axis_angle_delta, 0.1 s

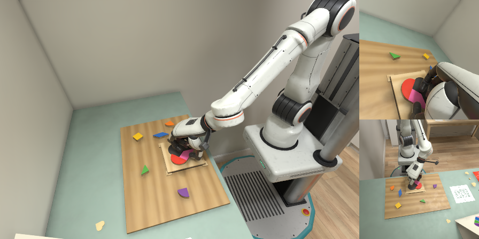R 525 70 24, 0 2 -100, 72 -69 -1, 16, tips 24 40 155, 25 93 157, 9 62 105, -14 57 93, -30 57 82. Base. Camera 619 558 649, -11 -74 -66, -98 18 -3

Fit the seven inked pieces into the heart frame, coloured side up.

position: 0.1 0.0 0.5; gripper: 2.0; thumb: -0.1 -0.3 0.0; index: -0.1 0.3 0.0; middle: 0.0 0.0 0.0; ring: 0.0 0.0 0.1; little: 0.0 -0.1 0.2
base: 0.0 0.0 0.0
